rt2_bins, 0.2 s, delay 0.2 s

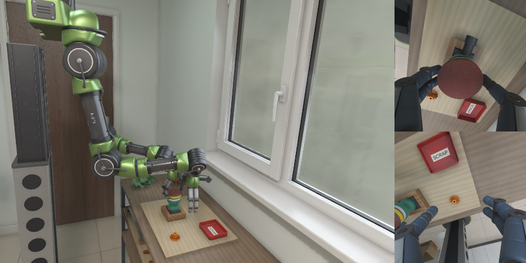R 485 -303 974, 0 0 -100, -29 -96 0, 84, tips 0 -51 145, 12 50 147, -12 50 147. L 501 -66 907, -1 0 -100, 97 23 -1, 68, tips 0 44 145, 12 -41 146, -12 -42 146. Base. Camera 19 -1214 1526, 45 87 -22, 89 -45 6

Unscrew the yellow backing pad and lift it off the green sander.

0 128 128 128 128 128 128 85 128 128 128 128 128 128 128 128 128 128 128 128 128 128 212 149 128 127 127 128 129 127 128 129 128 128 128 128
